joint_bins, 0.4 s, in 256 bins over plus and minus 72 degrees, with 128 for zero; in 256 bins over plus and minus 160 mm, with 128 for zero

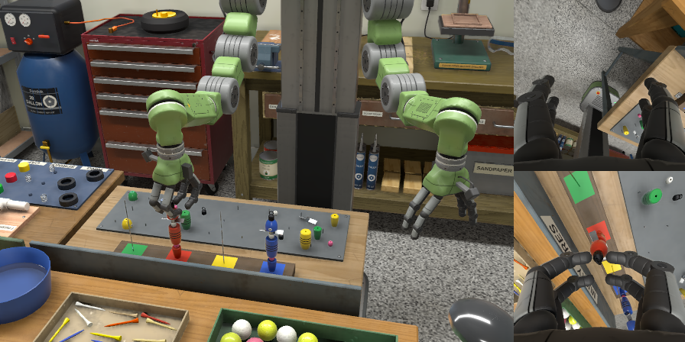R joints 3 29 27 56 122 145 -41, 621 -227 169, 0 0 -100, -94 35 0, 17, tips 19 -17 130, 18 16 130, -18 16 130, -18 -16 130. L joints 20 5 63 40 127 138 -130, 538 366 162, 0 0 -100, 53 -85 -1, 126, tips 18 74 147, 18 -74 147, -18 -74 147, -18 74 147. Torso joints 825. Base. Camera 1589 222 871, -84 -22 -50, -24 97 -2

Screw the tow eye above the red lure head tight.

129 115 149 119 130 126 43 35 128 128 128 128 128 128 128 128 128 128 128 128 128 128 128 128 128 128 128 255 128 128 128 128 128 128 128 128 128 128 128 128 128 128 128 128
